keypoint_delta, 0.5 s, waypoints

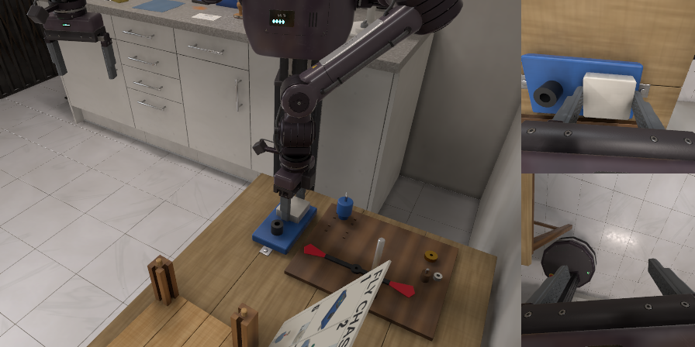R -386 355 856, 0 100 0, -98 0 18, 110. L 73 643 729, 1 100 0, 52 0 85, 64. Base. Camera 1480, 0 60 80, 100 1 0

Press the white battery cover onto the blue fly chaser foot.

R499501497501499500501499500 L500496499495500492505500509 B500500500
